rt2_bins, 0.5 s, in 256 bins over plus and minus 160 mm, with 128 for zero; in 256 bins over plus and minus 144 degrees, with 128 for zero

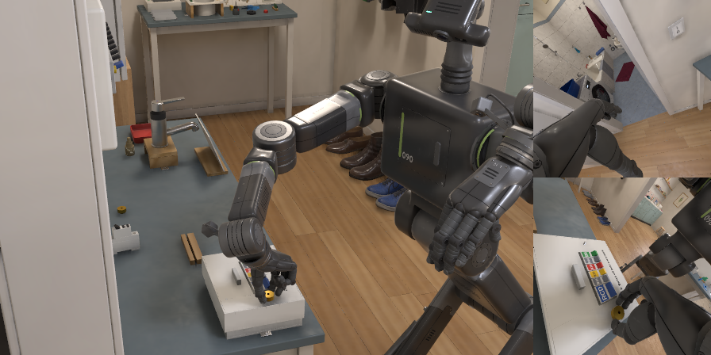R 454 -18 90, -1 1 -100, -94 -35 0, 25, tips 15 26 124, 23 66 125, 7 67 125, -10 40 66, -22 39 60. L 410 446 446, 0 0 -100, -100 0 0, 96, tips 15 12 123, 21 -106 124, 4 -106 125, -13 -107 122, -28 -104 102. Base. Camera 1104 1034 991, -47 -76 -45, -86 52 1

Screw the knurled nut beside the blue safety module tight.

0 128 128 126 128 128 133 238 129 140 125 127 121 126 127 121 126 128 128 126 129 128 126 128 127 128 128 128 128 0 128 128 128 128 128 128 128 128 128 128 128 128 128 128 128 128 128 128
